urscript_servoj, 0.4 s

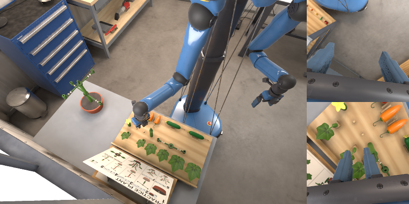R joints 50 5 102 -5 -106 -84, 310 -524 201, -6 -6 -100, -54 84 -2, 26. L joints 0 -24 136 0 -112 0, 273 214 245, 0 0 -100, 0 100 0, 94. Torso joints 845. Base. Camera 703 -471 1158, -49 3 -87, 10 100 -2
servoj([0.8725, 0.0813, 1.7746, -0.0929, -1.8448, -1.4658]) # right
rq_move(185) # right
servoj([-0.0003, -0.4212, 2.3762, -0.0024, -1.9529, -0.0001]) # left
rq_move(0) # left
set_torso([0.845])
set_base([0.000, 0.000, 0.0000])

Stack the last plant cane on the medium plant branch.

servoj([0.7848, 0.0287, 1.7969, -0.1170, -1.8207, -1.6395]) # right
servoj([-0.0095, -0.4230, 2.3790, -0.0043, -1.9531, 0.0082]) # left
set_base([0.000, 0.000, 0.0005])
